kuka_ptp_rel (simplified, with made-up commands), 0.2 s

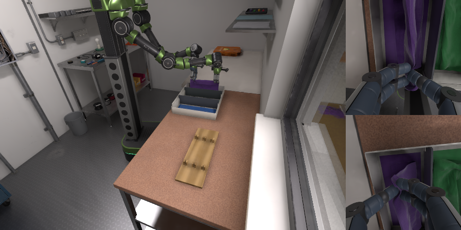R joints -4 44 53 43 -83 107, 734 -96 131, 2 8 -100, -23 -97 -8, 0, tips 0 -16 143, 12 -3 143, -12 0 145. L joints -24 25 88 37 -105 109, 546 -42 141, 2 8 -100, -30 -95 -8, 0, tips 0 14 142, 12 3 144, -12 3 143. Torso joints 650. Base. Camera 606 -1495 768, -15 81 -57, 99 14 -6

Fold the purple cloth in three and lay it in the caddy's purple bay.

R: PTP_REL {A1 -0.63, A2 -0.51, A3 -2.07, A4 2.74, A5 4.01, A6 -2.30}
L: PTP_REL {A1 0.43, A2 -0.64, A3 -1.10, A4 -2.79, A5 0.26, A6 -1.93}
